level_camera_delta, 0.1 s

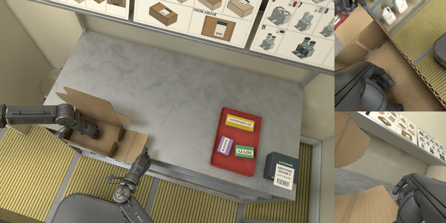R -90 1044 242, 6 71 70, 58 -59 56, 29, tips 13 11 90, 13 68 91, 4 36 63, -9 33 55, -18 33 50. L -348 1087 338, -29 95 8, -92 -30 24, 35, tips 13 -15 105, 18 -63 105, 3 -64 106, -11 -64 102, -23 -65 91. Base. Camera 1829, 2 92 39, 100 -2 0

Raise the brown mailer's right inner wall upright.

R477469509500500500499t501501500m501500500r500501500l500500500 L499510500500500502513t500500500i500478500m500496502r500501500 B500500500
